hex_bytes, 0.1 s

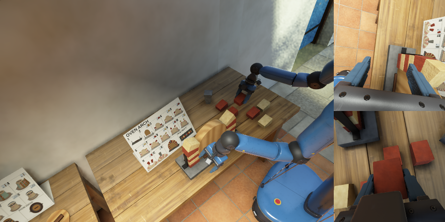R 333 1064 978, -40 87 -27, -57 0 82, 59. L 44 952 474, -42 91 3, -51 -26 82, 78. Base. Camera 1194, -12 74 66, 99 16 0

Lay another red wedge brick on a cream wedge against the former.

93F7B976980B7CD80A8CB8008008008008008002AC800800800
